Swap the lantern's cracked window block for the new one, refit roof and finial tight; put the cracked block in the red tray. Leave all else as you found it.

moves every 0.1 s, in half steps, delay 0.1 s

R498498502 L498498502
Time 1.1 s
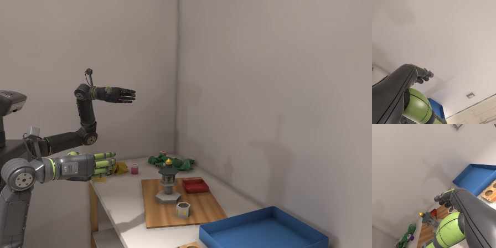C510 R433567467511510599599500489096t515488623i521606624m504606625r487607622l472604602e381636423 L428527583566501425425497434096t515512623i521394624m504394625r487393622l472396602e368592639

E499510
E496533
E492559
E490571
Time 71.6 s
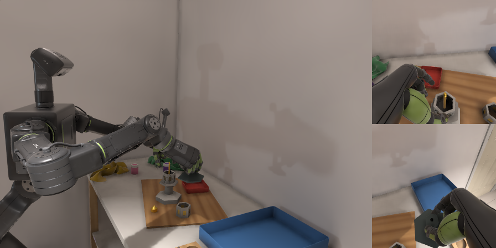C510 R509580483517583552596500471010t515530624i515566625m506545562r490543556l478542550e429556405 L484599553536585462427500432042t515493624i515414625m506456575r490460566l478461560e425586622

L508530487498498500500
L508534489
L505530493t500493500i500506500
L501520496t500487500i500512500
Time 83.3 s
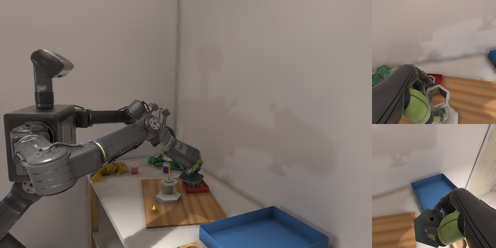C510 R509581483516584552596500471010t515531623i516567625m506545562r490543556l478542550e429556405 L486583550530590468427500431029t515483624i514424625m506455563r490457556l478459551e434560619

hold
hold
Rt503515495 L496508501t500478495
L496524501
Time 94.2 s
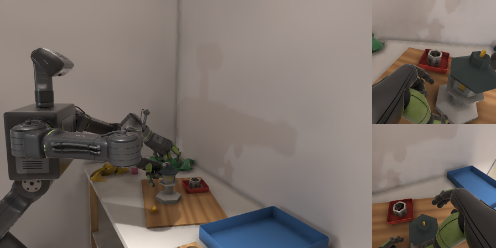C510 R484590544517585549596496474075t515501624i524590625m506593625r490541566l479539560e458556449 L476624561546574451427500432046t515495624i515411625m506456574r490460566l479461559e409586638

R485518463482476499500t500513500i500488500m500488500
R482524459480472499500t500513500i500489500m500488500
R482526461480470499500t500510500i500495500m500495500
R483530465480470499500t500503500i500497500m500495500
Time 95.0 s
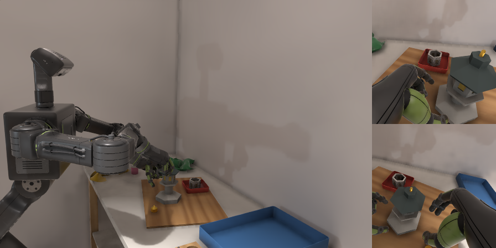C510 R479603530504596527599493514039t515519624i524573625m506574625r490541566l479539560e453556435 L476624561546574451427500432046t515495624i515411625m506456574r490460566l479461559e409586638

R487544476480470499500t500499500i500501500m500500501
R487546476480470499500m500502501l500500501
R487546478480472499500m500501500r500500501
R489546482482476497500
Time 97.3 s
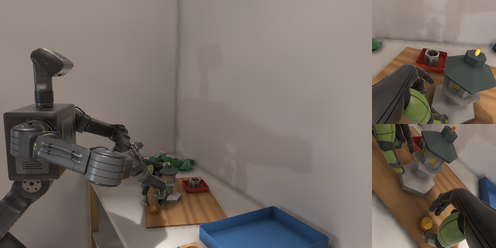C510 R475631520500600500587500550038t515520624i524573625m506573625r490540566l478539560e451564432 L479626558546574451427500432046t515495624i515411625m506456574r490460566l479461559e411588635

R498516500t500506499i500498500m500497499r500500499l501500499 L520518475
R498506500t500504500i500496500m500495500r500501500l501500500 L510516485
Rm500495500 L503512494e505502493
Ri500495500m500496500 L498506500
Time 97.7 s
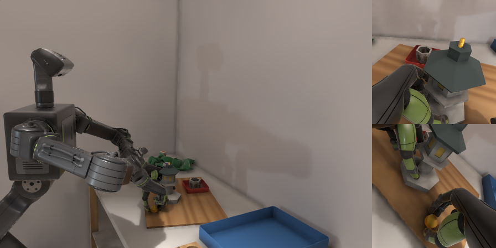C510 R475636520500600500587500550028t515526624i524569625m506569625r490540566l479539559e451567433 L484630552546575452428500431046t515495624i515411625m506456574r490460566l479461559e416591629

Rt500503500i500495500m500496500
Rt500504500m501500500
Rt500501500i500499500m500499500
Rt500506498i499498499m500497498r500500499l500500499 Lt499500500
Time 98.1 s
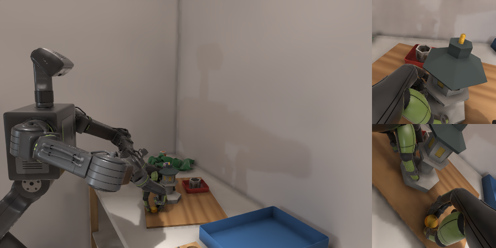C510 R475636520500600500587500550022t515528625i524564626m507566626r490541566l479539560e451567433 L484631552546574452428500431046t516495624i515411625m506456574r490460566l479461559e416591629

Rt501511497i499495498m499494498r500500497l500500497 Li500501500
R498496500t501509497i499496498m500495498
R498488500t501509498i500495499r500500497l501500497
R498474500m500495498r500500497l501500498
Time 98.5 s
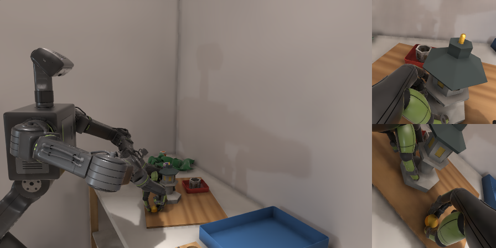C510 R475636520500600500587500550020t515529624i523564625m506564625r490541563l479539557e451567433 L484631552546574452428500431046t516495624i515411625m506456574r490460566l479461559e416591629

R500454502l501500498
R499436504500498500500t500509498r500500497l500500498 Lt498500500
R502418510500492500500t501511497i499495498m500494498l500500498
R507406519500486500500t501512497i499494498m500493498r500500497l500500498
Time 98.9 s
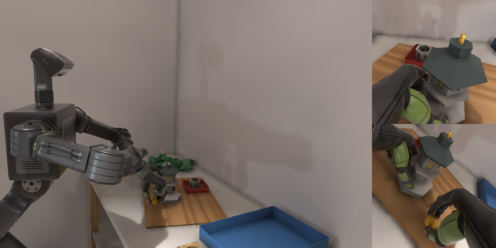C510 R475625520500600500586500551020t515529624i524564625m506564625r491540560l479539554e451562432 L484631552546574452428500431046t516495624i515412625m506456574r490460566l479461559e416591629

R512404530502478500500l500501498
R516408541502470500500t501513497r499501498
R520414552500468500500l500501499
R525420560500468500500 Lt498500500
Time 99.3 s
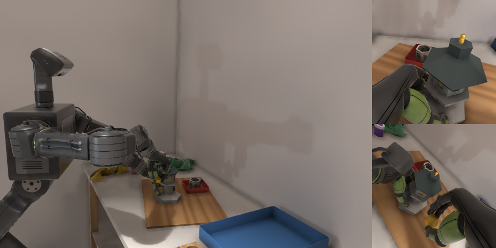C510 R478605528500600500576500565019t515530624i524563625m506564625r490541558l479540552e452551434 L484631552546574452428500431046t515495624i515412625m506456574r490460566l479461559e416591629

R530432569502468500500i498494498r500501499l500501499
R532444572502470498500e519474562
R529458565502474498500
R522472552502478498500r500501499
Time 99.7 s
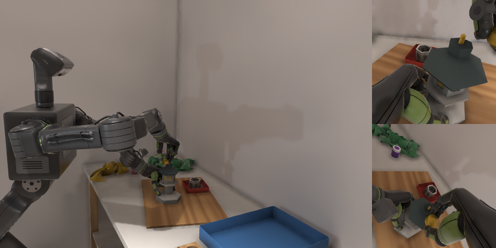C510 R484592543500600500559501581019t515530624i523563625m506564625r490542557l478541551e456544445 L484631552546574452428500431046t515495624i515412625m506456574r490460566l479461559e416591629

R513488534502486500500
R507494519500494500500 Lt497499500
R501498506500498498500
hold
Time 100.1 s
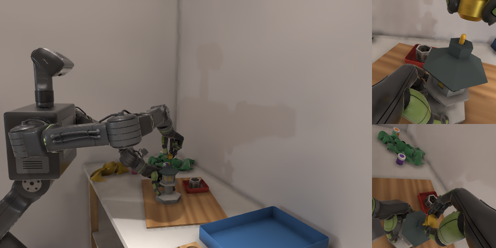C510 R487590550499600499551501586019t515530624i523563625m506564625r490542556l478541551e458543453 L484631552546574451428500431046t515495624i515412625m506456574r490460566l479461559e416591629

Lt498499499
R498498498
Lt499499500
hold
R498500498 Lt500499500
R498502498 Lt500499500
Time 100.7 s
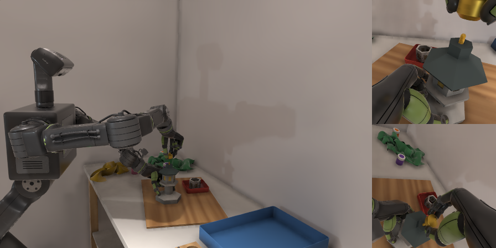C510 R487590550500600500551500586019t515530624i523563625m506564625r490542556l478541551e458543453 L484631553546574452428500431046t515495624i515412625m506456574r490460566l479461559e416591629

R496506497 Lt500499500i499500500
R496508499 Lt500499500
R498508500 Lt501499500
R498508498500498500500 Lt501499501
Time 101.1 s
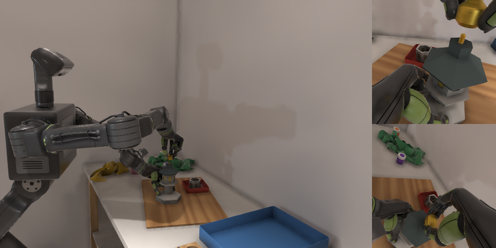C510 R487592550500600500551500586019t515530624i523563625m506564625r490542556l478541551e458544453 L484631552546574452428500431046t516495624i515411625m506456574r490460566l479461559e416591629

R498508498 Lt501499501
R498508500 Lt501499501
R498506500
R496506499 Lt501500500
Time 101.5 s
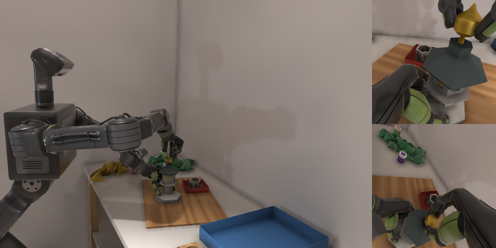C510 R487594549500600500550500586019t515530624i523563625m506564625r490542556l478541551e458546453 L484631553546574452428500431046t517494625i515411625m506456574r490460566l479461559e416591629

R498506498 Lt499498500i501505500
R498506498 Lt498492500i501510500m500500497r500500498l500500498
Lt498486500i501516500r500500497
Lt498488499i500511500m500500497r500500497l500500497
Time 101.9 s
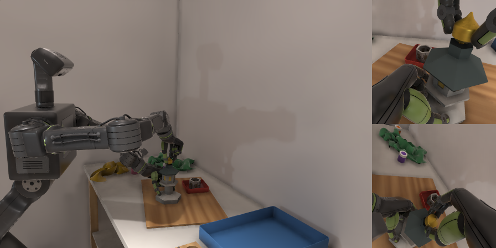C510 R487595550500600500550500586019t516530624i523563625m506564625r490542556l478541551e459546453 L484630553546574452428500431043t517494625i515414625m506456573r490460565l479460558e416591629

Lt498492499i500506500m500500497r500500497
Lt498496500i500502500m500500497r500500497l501500498
Lt498498500i500501500m500500497r500500497l500499498
R498500500500504500500t501520493i499490497m499489495 L498506500t498500500i500499500m500500497r500499498
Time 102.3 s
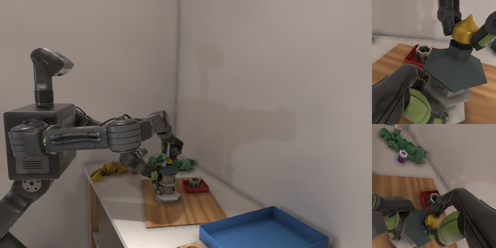C510 R487595549500600500550500586019t516530624i523564625m506564625r490542556l478541551e459546453 L484630553546574452428500431039t517491625i516417626m506456569r490460561l479460556e416591629

R498500500500512500500t502528489i498486496m499485493 L498512502t498501500m500500499r500499500
R498500500498530502500 L496518501i499498500m500500501r500499501l500500501
R498500500498554502500t503528489i498486496m500485494 L495524503t497501500m500500503r500500502
R498502500498576502500e503480535 L495526503t496502500m500500503r500500502l501501502
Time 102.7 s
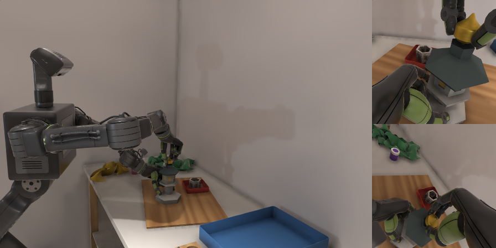C510 R487596549500600500564500577017t514531624i524562625m506563625r490542556l478541551e459545454 L484630553547573451427501431040t519491625i517416626m506456568r490459561l478460555e415591629

R498502500497596504500t504526490i498488496m500486494 L496526501i498497500r500500502
R498502500495608503500t503523492i498490496m499488495 Lm500500502l500501502
R498502500495612503500t503520493i498491497m499489496 Lr500500501
R498502500495612503500t503518495i498492498m500490497
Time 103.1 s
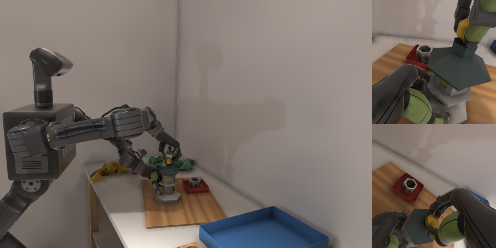C510 R487595550500600501599500515017t514531624i525562625m506564625r490542556l478541551e459540465 L483631553547573451427501431042t522492625i518415626m506456571r490459563l479461557e415592630

R498502500495614503500t503517495e492508606 Lm500500501r500500501
R498502500495614503500i498492498
R498502500497612504500t503515495i498493498m500492497
R498502500497604504500t502513496i498494498m500493497
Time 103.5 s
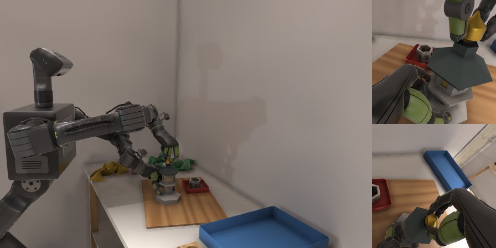C510 R487595550501600501577500436018t515530624i524563625m506564625r490542556l478541551e457540487 L483631553547573451427501431042t522493625i518415626m506456572r490459564l478461558e415592630

R496502501497590504500t502512496e472506579
R496502501499570504500t501506498i499497499m500497499e472490565
R496502501499546504500t499500500i500499500m500500501e475486543
R496502499502508502500t499498500i500501500m500502500
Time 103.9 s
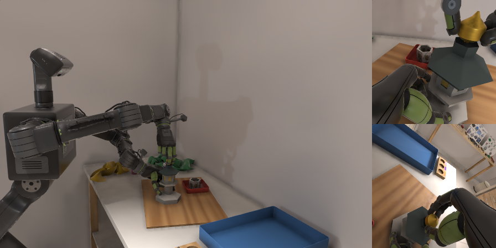C510 R487594550501600500527500404019t515530624i524564625m506564625r490542556l478541551e452542503 L483631553547573451427501431042t522493625i518415626m506456572r490459564l478461558e415592630

R496502499502468502500t499496500i500504500m500504500e512498475
R498502500502432502500t500494500i499506500m500506500r500499502l500499501e525506445
R500500498504406501500t500496500i499505500m500505500r500497503l501497503
R500500498504394499500m500502500r500498506l500498505e526490409
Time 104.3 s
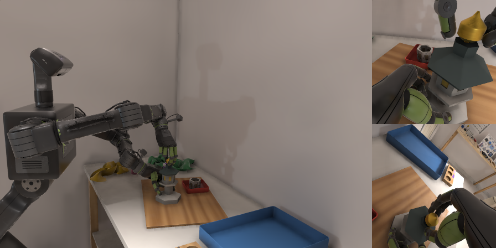C510 R487595550500600500555500417030t515525624i524569626m506570626r490542557l478541552e453541499 L483631553547573451427501431043t522493625i518414626m506456572r490459564l478461558e415592630

R499498496505390497500i500500499
R498498498504390499500i500499500m500499500r500500503l500500502e519506402
R500498498502390498500r500500502l501500502
R500500498504388499500r500500502
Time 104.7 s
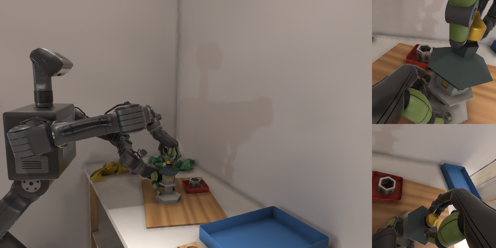C510 R487595550500600500599500484031t515524624i524570625m506570625r490540562l478539556e458539479 L483631553547573451427501431043t522493625i517414626m506456572r490459564l478461558e415592630

R499498496504388499500r500500502
R501498496504394499500t500504500i500494500m500495500r500500503l500500503
R502498498504402499500
R502500498504420499500i500494500m500495500
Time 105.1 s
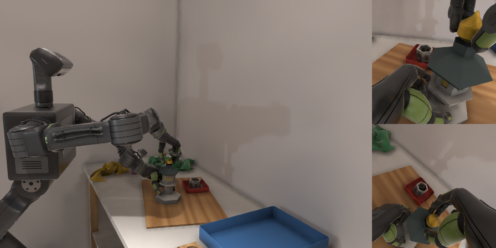C510 R487596549500600499579501561027t515526624i524567626m506568625r490540565l479539559e459543459 L483631553547573451427501431042t522493625i517414626m506456572r490459564l478461558e415592630

R502498498504442499500t500503501m500500499
R500498500502470500500t500503501i500499500m500501500
R500500500502498500500t500499500i500497499m500499500
R500500500500526502500t501510497i499493498m500493498r500500498l500500498
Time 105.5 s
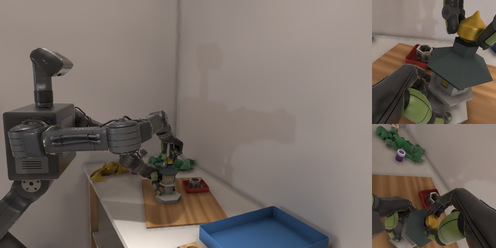C510 R487596549500600500553500585022t515528625i524564626m506567625r490540566l479539560e459548453 L484631553547573451427501431043t522493625i517414626m506456572r490459564l478461558e415592630

R498500500497554504500t502519493i498489496m500489496r500500497l501500497
R498500500497576504500i498490497r500500497
R498500500498592502500t503519494i498490497m500490496r500500497l501501497
R498500500496604501500t504523492i498487496m499487495r500500497
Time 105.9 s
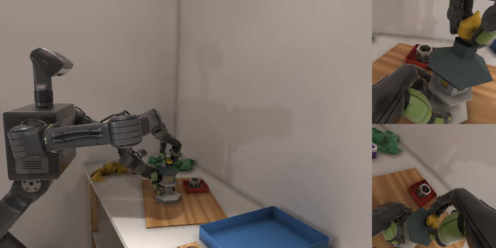C510 R487596549499600500584501554018t514531624i524562625m506565625r490540563l479539557e459544457 L484631553547573451427501431043t522493625i518414626m506456572r490459564l478461558e415592630

R498500500496612501500t504526490i497486495m499486494r500500497l500500498
R498500500495614503500t504524491r500500497l500500498
R498500500495614503500t504522492i497487496m500487495l500500498
R498500500495614503500t503521493i498488496m501488496r500501497l500501498
